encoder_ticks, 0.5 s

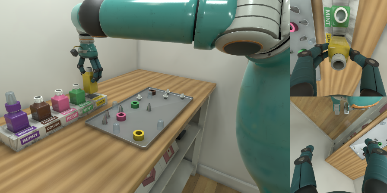R joints 111 53 -47 120 122 -108 12, 293 -84 1162, 0 0 -100, 0 100 0, 126, tips 0 -75 146, 12 74 147, -12 74 147. L joints 77 73 -61 56 -89 89 43, 549 515 931, 0 0 -100, 74 67 0, 40, tips 0 28 145, 12 -28 146, -12 -28 146. Torso joints 466. Base. Camera -246 528 1170, 87 -30 -39, -31 -95 3
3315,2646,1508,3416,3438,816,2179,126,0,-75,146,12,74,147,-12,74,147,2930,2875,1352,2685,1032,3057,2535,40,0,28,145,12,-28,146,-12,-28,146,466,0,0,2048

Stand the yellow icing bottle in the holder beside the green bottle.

3315,2646,1508,3417,3438,817,2179,126,0,-75,146,12,74,147,-12,74,147,2919,2867,1351,2681,1030,3044,2540,25,0,12,140,12,-16,143,-12,-15,143,466,0,0,2048
